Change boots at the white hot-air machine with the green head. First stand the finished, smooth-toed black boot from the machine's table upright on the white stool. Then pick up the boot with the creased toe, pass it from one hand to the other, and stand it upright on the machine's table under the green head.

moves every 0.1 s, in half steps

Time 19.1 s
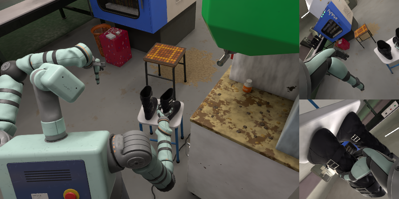C545 R502741473562506578422501562046t512515605i518573607m504573606e492725352 L425652449500600500500500400081t513510603i518411604m503411605e350619421

R499508496
R499494498t501529491
hold
hold
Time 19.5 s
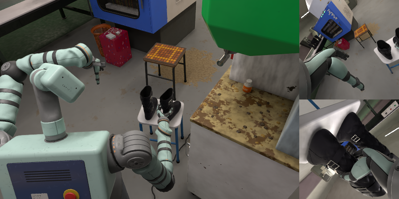C545 R502741473562506578422501562046t511515604i518573607m504573606e491725352 L425653449500600500500500400081t513510603i518411604m503411605e350620421

hold
hold
Rt503529491m500483495
hold
hold
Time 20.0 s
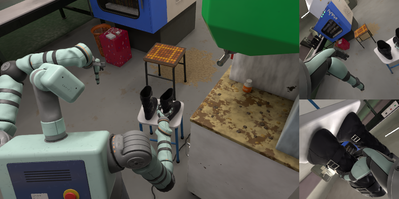C545 R502741473562506578422501562046t512514604i518573607m504573605e491725352 L425652449500600500500500400081t513510603i518411604m503411605e350619421

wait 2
Rt501525493i500488500m500485497
Rt500511498i500495500m500494499
Rt500499500i500501500m500501500
Rt500499500i500501500
Rt500499500i500502500m500502500
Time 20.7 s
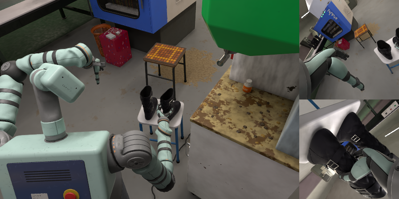C545 R502741473562506578422501562051t513512605i518575606m504575605e491725352 L425652449500600500500500400081t513510603i518411604m503411605e350619421

Rt500499500i500502501m500502500
Rt500497500i500504501m500504500
Rt500486500i500510499m500510500
Rt500480499i500509498m500511500
